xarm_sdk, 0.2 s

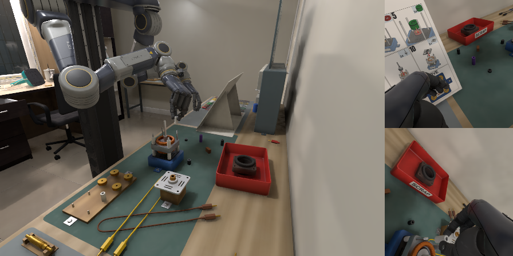R 440 -14 978, 1 -34 -94, 100 3 0, 1, tips 15 35 124, 16 56 125, 7 45 63, -10 42 56, -22 42 51. L 242 306 903, 1 -43 -91, -100 -2 0, 95, tips 15 8 124, 21 -101 126, 4 -102 125, -13 -102 121, -28 -100 105. Base. Camera 855 -502 1202, -53 75 -39, 81 59 2
right.set_servo_cartesian([439.6, -13.7, 977.7, -180.0, 19.9, 91.7])
right.set_gripper_position(9)
right.move_thumb(15.2, 34.7, 124.2)
right.move_index(16.0, 56.4, 125.5)
right.move_middle(6.8, 44.9, 63.3)
right.move_ring(-9.6, 42.1, 56.0)
right.move_little(-21.9, 41.8, 51.0)
left.set_servo_cartesian([241.9, 306.4, 902.9, -179.7, -25.2, -89.0])
left.set_gripper_position(842)
left.move_thumb(15.1, 8.3, 124.2)
left.move_index(20.6, -101.5, 125.5)
left.move_middle(3.5, -102.2, 125.2)
left.move_ring(-13.0, -102.2, 121.5)
left.move_little(-27.8, -100.0, 104.7)
base.move(0.0, 0.0, 0.0)

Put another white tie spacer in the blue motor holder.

right.set_servo_cartesian([440.5, -13.6, 971.9, -180.0, 19.9, 91.7])
right.set_gripper_position(0)
right.move_thumb(16.9, 45.7, 121.0)
right.move_index(17.7, 45.4, 121.5)
right.move_middle(6.7, 44.5, 63.4)
right.move_ring(-9.8, 41.6, 56.5)
right.move_little(-21.4, 41.4, 51.3)
left.set_servo_cartesian([242.1, 306.7, 902.8, -179.7, -25.1, -89.0])
left.move_thumb(15.1, 8.1, 124.2)
left.move_middle(3.5, -102.4, 125.2)
left.move_ring(-13.0, -102.4, 121.4)
left.move_little(-28.1, -101.0, 104.4)
base.move(0.1, -0.1, 0.0)
